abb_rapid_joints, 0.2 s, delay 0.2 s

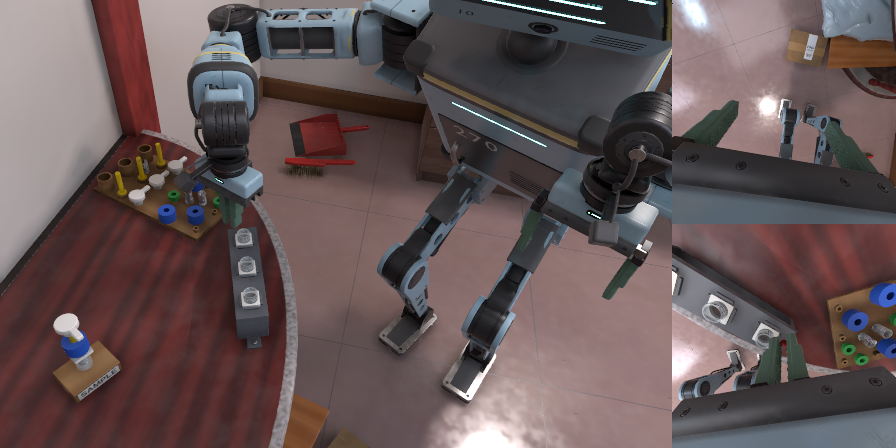R joints 112 62 -77 113 82 -92 42, 497 -321 105, 0 -1 -100, 12 -99 1, 9. L joints 151 53 -83 131 116 -99 81, 380 206 297, 0 0 -100, 0 -100 0, 110. Torso joints 210. Base. Camera 961 229 805, -59 -40 -70, -63 77 9
T_ROB_R: MoveAbsJ [111.7,62.3,-76.6,112.7,81.9,-91.8,42.3], vmax, fine, tool0;
T_ROB_R: g_MoveTo 9.0;
T_ROB_L: MoveAbsJ [150.7,52.8,-83.1,131.0,116.4,-99.2,81.1], vmax, fine, tool0;
T_ROB_L: g_MoveTo 110.0;
Set_torso [209.9];
Set_base [0.0,0.0,0.0];

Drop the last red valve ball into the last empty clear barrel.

T_ROB_R: MoveAbsJ [110.6,59.2,-76.6,114.0,80.5,-91.6,46.5], vmax, fine, tool0;
T_ROB_R: g_MoveTo 8.8;
Set_base [0.0,-0.1,0.0];
